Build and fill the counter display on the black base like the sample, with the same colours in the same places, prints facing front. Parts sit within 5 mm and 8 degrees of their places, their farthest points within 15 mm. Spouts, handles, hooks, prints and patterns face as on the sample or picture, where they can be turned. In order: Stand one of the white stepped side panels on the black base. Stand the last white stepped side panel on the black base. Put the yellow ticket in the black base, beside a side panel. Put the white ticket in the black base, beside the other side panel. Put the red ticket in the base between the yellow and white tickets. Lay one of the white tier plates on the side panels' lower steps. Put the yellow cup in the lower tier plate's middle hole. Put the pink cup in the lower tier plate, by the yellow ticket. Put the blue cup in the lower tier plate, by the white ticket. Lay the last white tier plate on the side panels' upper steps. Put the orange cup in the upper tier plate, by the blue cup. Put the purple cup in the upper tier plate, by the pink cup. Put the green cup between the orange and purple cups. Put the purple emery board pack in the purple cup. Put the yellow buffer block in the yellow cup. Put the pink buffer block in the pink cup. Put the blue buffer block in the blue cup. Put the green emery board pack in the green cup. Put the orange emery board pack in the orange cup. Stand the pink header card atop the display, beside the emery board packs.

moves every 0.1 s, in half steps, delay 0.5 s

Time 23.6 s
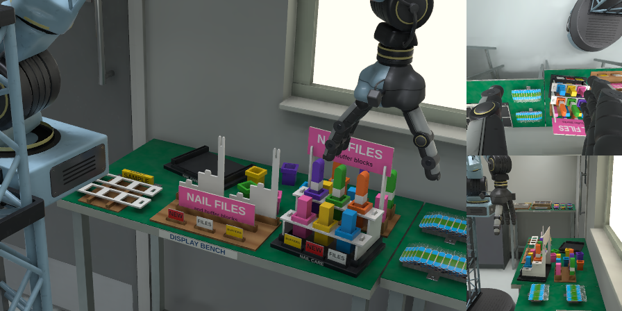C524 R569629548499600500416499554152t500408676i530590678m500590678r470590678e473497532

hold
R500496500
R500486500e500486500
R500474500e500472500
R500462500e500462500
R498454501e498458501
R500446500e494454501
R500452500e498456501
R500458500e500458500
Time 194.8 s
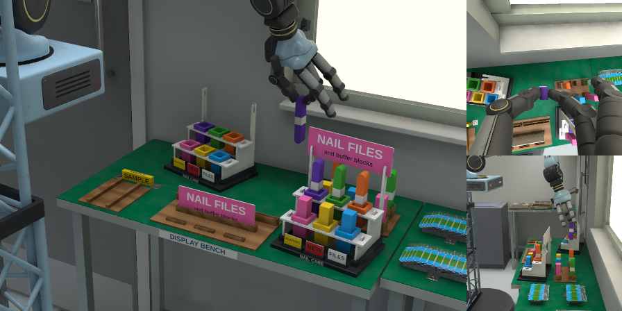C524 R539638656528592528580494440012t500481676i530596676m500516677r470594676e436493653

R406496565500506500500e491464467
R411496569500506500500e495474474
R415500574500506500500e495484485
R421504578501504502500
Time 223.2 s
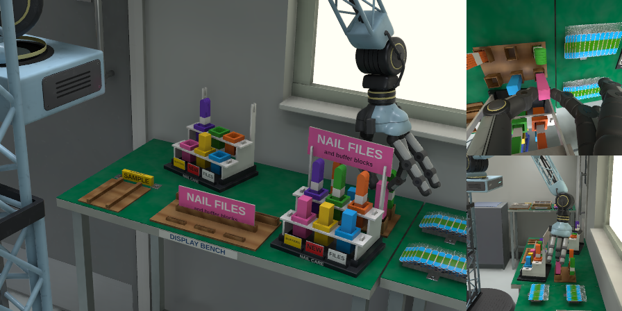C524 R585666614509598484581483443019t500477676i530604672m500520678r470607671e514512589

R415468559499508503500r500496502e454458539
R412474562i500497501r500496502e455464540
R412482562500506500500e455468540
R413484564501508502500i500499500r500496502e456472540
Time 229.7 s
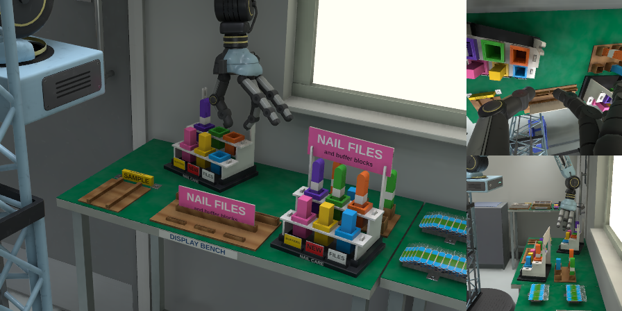C524 R511659662505597478583484447034t500470676i530624657m500527678r470624657e479491626

R593508438e547520453
R590510437e547522453
R587512436e545524453
R588516438e544528456
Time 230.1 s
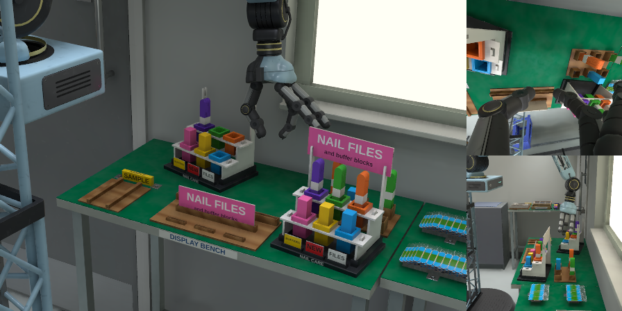C524 R531660649507597477589483457034t500470676i530624657m500527678r470624657e489494617

R584520438e542532457
R574530445e539538465
R561536455e534542474
R538534472e523534487
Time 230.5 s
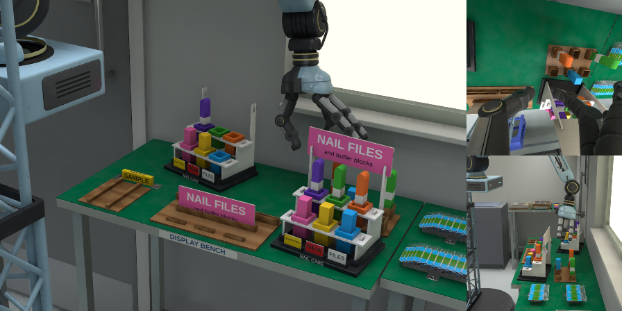C524 R551662636506597476589484458034t500470676i530624657m500527678r470624657e500499607

R517528488e511522500
R504514498e503510503
hold
hold
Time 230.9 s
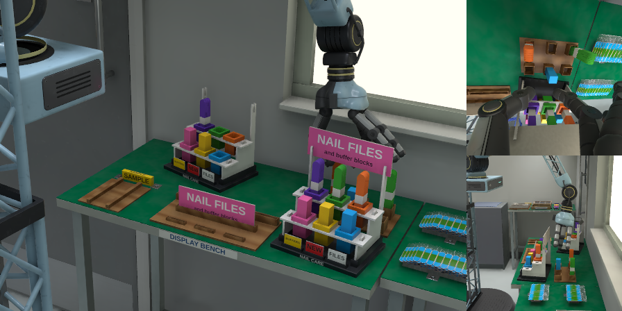C524 R568667623506597477589484458034t500470676i530624657m500527678r470624657e509508598

hold
R500510500
R500520500
R499532498
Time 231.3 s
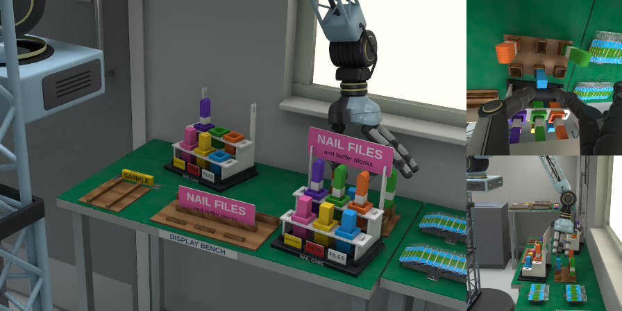C524 R572672621507597477589484458034t500470676i530624657m500527678r470624657e511511598

R500534500t500501500m500498500
R500530500t500505500m500495500
R501522502m500495500
Rm500495500
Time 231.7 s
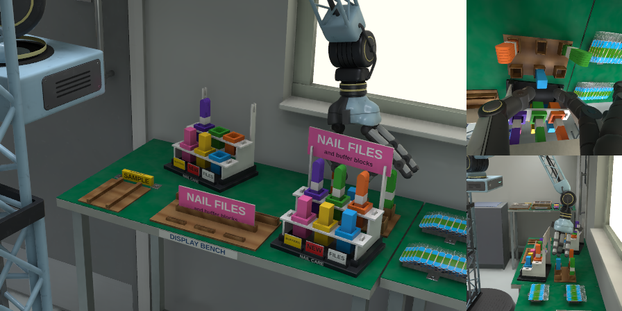C524 R572673621507597477589484458034t500470676i530624657m500527678r470624657e511513598

R498504501t500504500m500495500
Rt500504500m500495500
Rt500504500m500495500
Rt500501500i500500501m500496499r500499501
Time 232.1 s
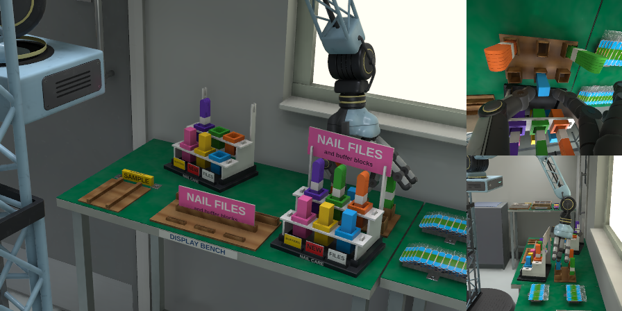C524 R572680620507597476589484458029t500472676i530624657m500525678r470624657e512518600

Rt500504498i500495504m500492496r500496504
Rt500506497i500493506m500488494r500493506
Rt500507497i500490509m500489495r500493506
R500496500t500508498i500493505m500489497r500492506
